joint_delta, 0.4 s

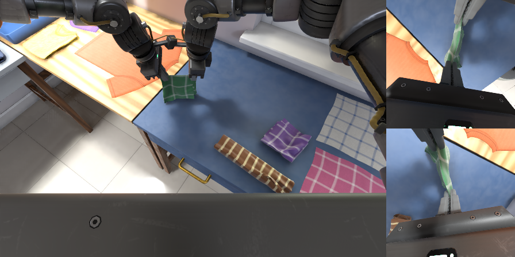R joints 95 0 -109 75 -66 1 75, 597 -3 900, 18 8 -98, 98 1 18, 3. L joints 98 21 -115 92 -48 2 71, 595 99 901, 18 -29 -94, -98 -1 -18, 2. Torso joints 733. Base. Head 0 62. Camera 115 0 1410, 47 0 -88, 0 -100 0

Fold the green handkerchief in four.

R490520504589505428557497 L498515483574524426531498 B500500500 E499500
